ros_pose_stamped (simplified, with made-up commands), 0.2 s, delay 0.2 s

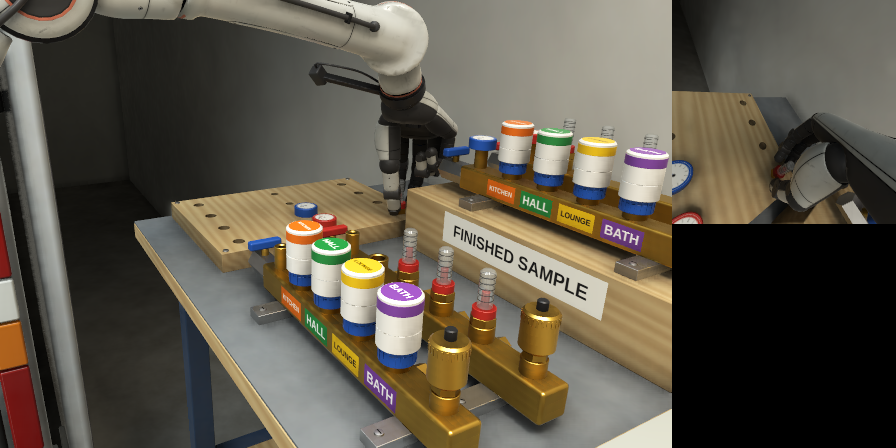R 842 -51 913, 0 0 -100, 91 41 0, 27, tips 21 42 177, 34 91 178, 9 91 178, -14 57 94, -30 55 84. Base. Camera 153 -672 1202, 62 70 -34, 75 -66 2
pose: {position: {x: 0.8424, y: -0.0513, z: 0.9127}, orientation: {x: 0.545, y: 0.839, z: -0.001, w: 0.001}}
gripper: {position: 0.0274}
thumb: {thumb_x: 0.0213, thumb_y: 0.0422, thumb_z: 0.1766}
index: {index_x: 0.0340, index_y: 0.0912, index_z: 0.1777}
middle: {middle_x: 0.0086, middle_y: 0.0907, middle_z: 0.1779}
ring: {ring_x: -0.0143, ring_y: 0.0567, ring_z: 0.0939}
little: {little_x: -0.0303, little_y: 0.0553, little_z: 0.0842}
base: {forward: 0.0000, left: 0.0000, turn_left: 0.000}

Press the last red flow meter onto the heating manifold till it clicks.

pose: {position: {x: 0.8423, y: -0.0513, z: 0.9129}, orientation: {x: 0.545, y: 0.839, z: -0.001, w: 0.001}}
gripper: {position: 0.0142}
thumb: {thumb_x: 0.0214, thumb_y: 0.0489, thumb_z: 0.1766}
index: {index_x: 0.0340, index_y: 0.0849, index_z: 0.1777}
middle: {middle_x: 0.0086, middle_y: 0.0826, middle_z: 0.1779}
ring: {ring_x: -0.0142, ring_y: 0.0570, ring_z: 0.0934}
little: {little_x: -0.0298, little_y: 0.0552, little_z: 0.0843}
base: {forward: 0.0001, left: 0.0000, turn_left: 0.000}
